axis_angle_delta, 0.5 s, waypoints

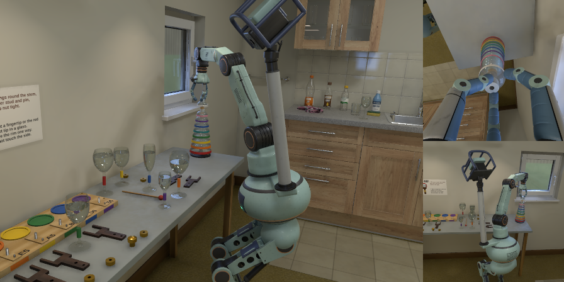R 240 -475 342, 0 0 -100, 43 -90 0, 30, tips 0 -9 147, 25 14 147, -27 16 147. Base. Camera 244 1582 611, -4 -97 -24, -100 3 4

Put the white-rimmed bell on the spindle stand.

position: 0.0 0.0 -1.3; rotation: 1.00 -0.03 -0.09 0.7; gripper: 1.6; thumb: 0.0 0.5 -0.2; index: 0.0 0.0 0.0; middle: 0.8 -0.7 -0.3
base: 0.0 0.0 0.0
